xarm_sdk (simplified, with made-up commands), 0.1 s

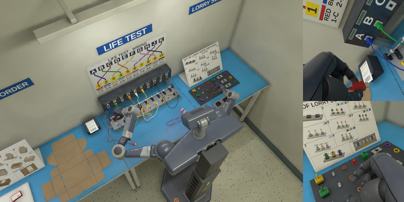R 395 -511 176, 50 41 -77, 64 -77 0, 12, tips 15 28 124, 15 66 125, 7 43 74, -10 40 66, -21 39 60. L 569 335 275, 1 51 -86, -99 -11 -7, 4, tips 16 -34 124, 17 -60 125, 7 -45 63, -10 -43 56, -22 -42 51. Base. Camera -351 506 1855, 48 -25 -84, -53 -85 -5
right.set_servo_cartesian([395.2, -510.6, 176.1, 180.0, -40.1, 39.4])
right.set_gripper_position(103)
right.move_thumb(14.7, 28.1, 124.0)
right.move_index(15.0, 66.4, 125.5)
right.move_middle(6.5, 43.2, 73.6)
right.move_ring(-9.8, 40.4, 66.1)
right.move_little(-21.1, 38.9, 59.7)
left.set_servo_cartesian([568.9, 334.6, 275.0, -175.1, 30.1, -81.4])
left.set_gripper_position(33)
left.move_thumb(16.5, -33.8, 124.3)
left.move_index(16.8, -60.2, 125.3)
left.move_middle(6.7, -44.9, 62.7)
left.move_ring(-10.0, -43.1, 55.6)
left.move_little(-22.0, -42.1, 50.6)
base.move(0.0, 0.0, 0.0)

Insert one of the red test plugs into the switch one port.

right.set_servo_cartesian([395.3, -510.6, 175.5, 180.1, -40.1, 39.4])
right.set_gripper_position(97)
right.move_thumb(14.0, 28.7, 123.6)
right.move_index(14.9, 66.0, 125.5)
right.move_middle(6.5, 43.3, 73.8)
right.move_ring(-9.9, 40.4, 66.1)
right.move_little(-20.8, 38.9, 59.7)
left.set_servo_cartesian([591.1, 314.3, 218.3, -176.8, 40.6, -85.3])
left.set_gripper_position(0)
left.move_thumb(18.4, -50.0, 119.0)
left.move_index(18.8, -44.1, 119.2)
left.move_middle(6.7, -44.4, 62.9)
left.move_ring(-10.3, -42.5, 55.8)
left.move_little(-21.2, -41.3, 51.2)
